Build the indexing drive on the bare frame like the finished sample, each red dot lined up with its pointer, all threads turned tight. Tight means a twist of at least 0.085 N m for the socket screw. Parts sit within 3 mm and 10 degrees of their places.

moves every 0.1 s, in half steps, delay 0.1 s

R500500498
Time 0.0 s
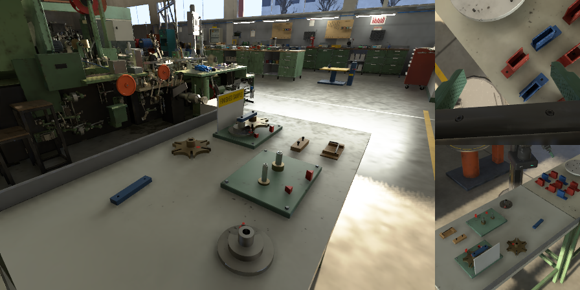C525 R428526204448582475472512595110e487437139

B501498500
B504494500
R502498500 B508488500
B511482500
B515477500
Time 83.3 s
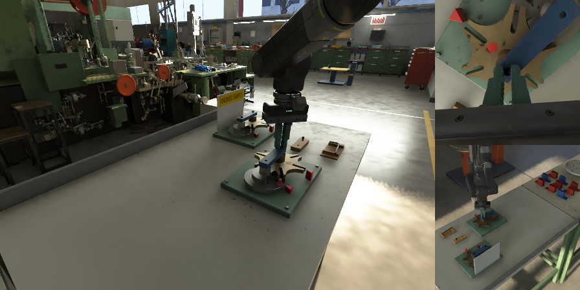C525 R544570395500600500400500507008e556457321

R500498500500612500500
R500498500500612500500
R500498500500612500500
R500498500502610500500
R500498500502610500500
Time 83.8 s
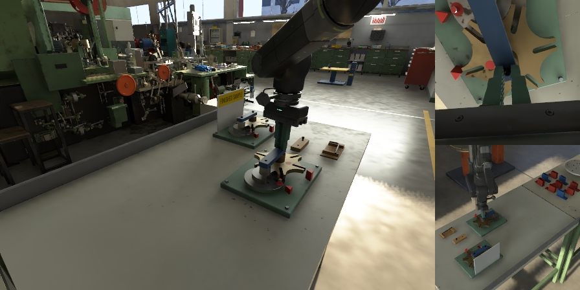C525 R544570395500600499447501585008e556457321

R500498500502612500500
R500498500500612500500
R500498500500610500500
R500498500502612500500
R500498500502604499500
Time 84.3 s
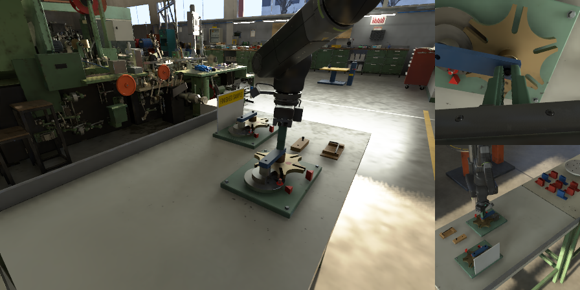C525 R544570395500600499554501584009e556457321

R500498500500566498500
hold
R500498500502504500500
hold
hold
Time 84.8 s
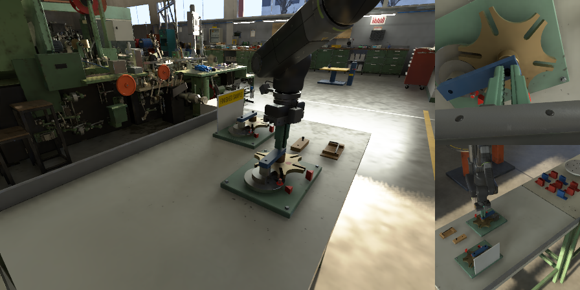C525 R544570395500600499582500557007e556457321

R500498500500500500513
hold
hold
hold
hold
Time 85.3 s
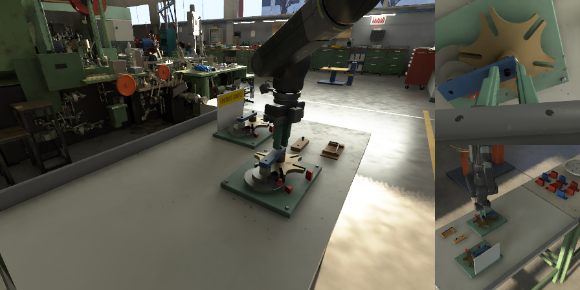C525 R544570395500600500583500556020e556457321

hold
hold
R500488498502498500500
R504478501502496500509
R512468511502486500500
R522466528502476500500
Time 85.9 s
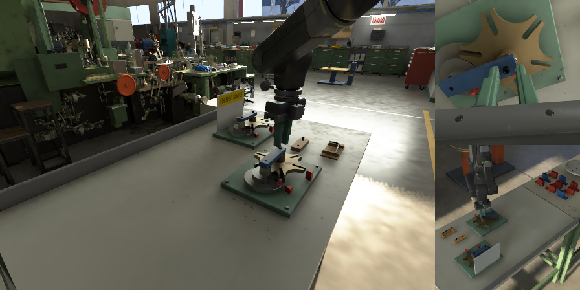C525 R544567395500600500581500559020e556456320

R539478553502470500500
R556492575502466500500
R567500588502464500500
R568500591502464499500
R567500588504464499500
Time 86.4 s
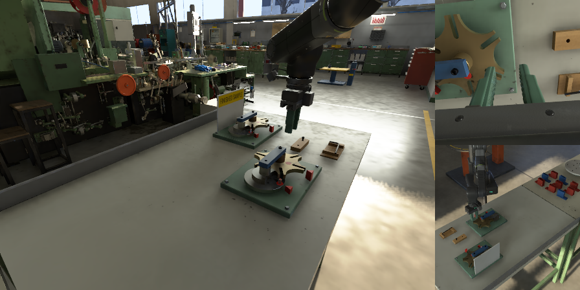C525 R559564416499600502557499582029e563464332

R565502588504462499500
R562504583506462499500
R557508578507464498500
R548516565503464497500
R539526553501462496500
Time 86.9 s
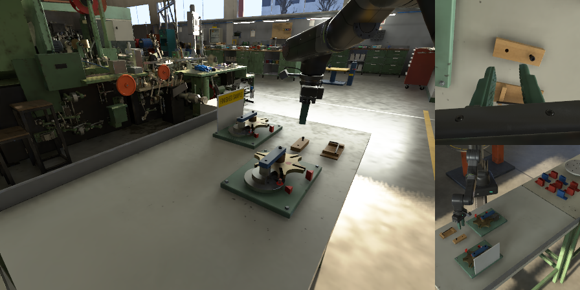C525 R574565437499600505529495596029e569476344

R530536538499464498500
R522540526496468499500
R513540514494474499500
R507536506496478499500
R500524500498484500500
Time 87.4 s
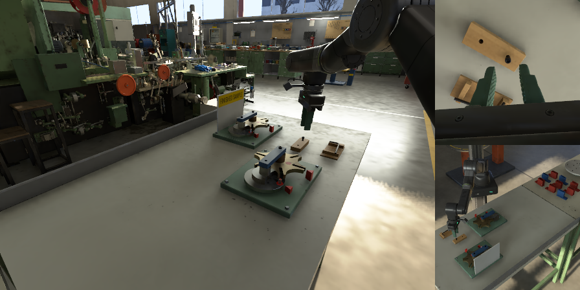C525 R580576445500600501500499600029e572491355

R500514498498492500500
R499506498
hold
hold
hold
hold
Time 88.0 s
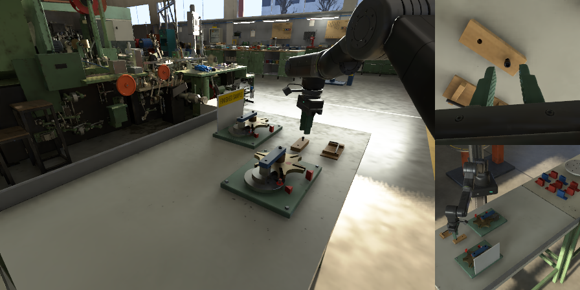C525 R581579445500600500494500600029e572495356

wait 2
R497496495
hold
R499498498
hold
R499500498500498500492
R499504498
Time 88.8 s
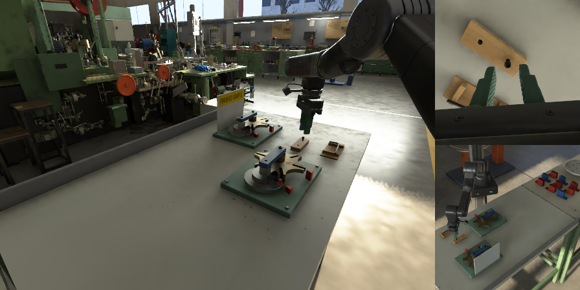C525 R580579445500600500494500600029e572495356

R499510498
R499520496
R499524496
R499520498
R499512498
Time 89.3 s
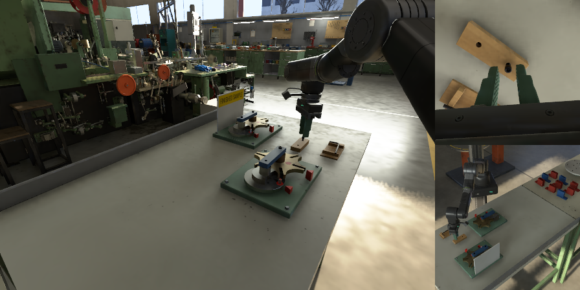C525 R580583445500600500493500600021e572496357

R499506498
hold
hold
hold
R499496496500500500478
hold
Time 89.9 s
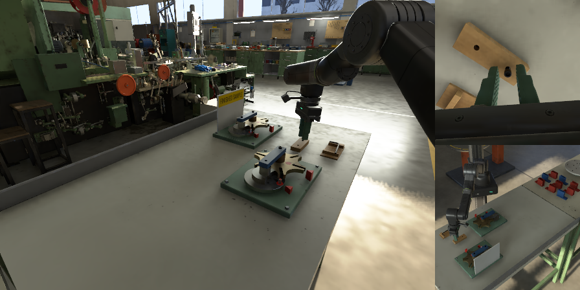C525 R580585445500600500493500600021e572497357

hold
hold
hold
hold
R499494498
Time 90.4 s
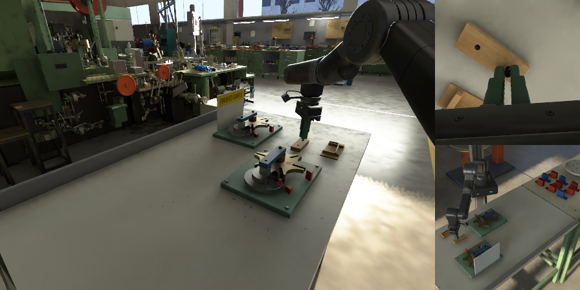C525 R580585445500600500493500600007e572497357

R499482498
R499464498502500499500
R499446498504498499500
R495432495506496499500
R491422487510492500500
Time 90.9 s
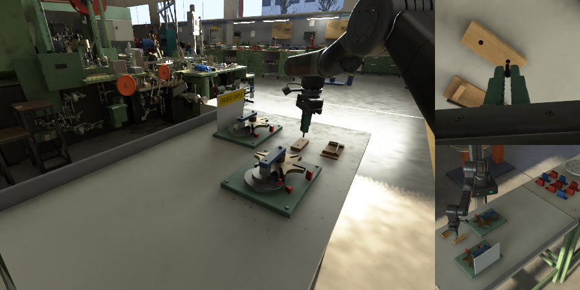C525 R580577445500600502492498600007e571493355

R479424474510488500500
R471434460508486502500
R461450447502484500500
R451466432498482500500
R441480420496480499500
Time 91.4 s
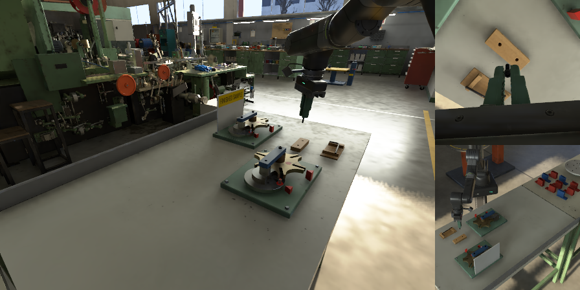C525 R573560436499600508480492598007e569476344

R437490411494478499500
R434496408494476499500
R432498407494476499500
R433498405494474499500
R434498406496474499500
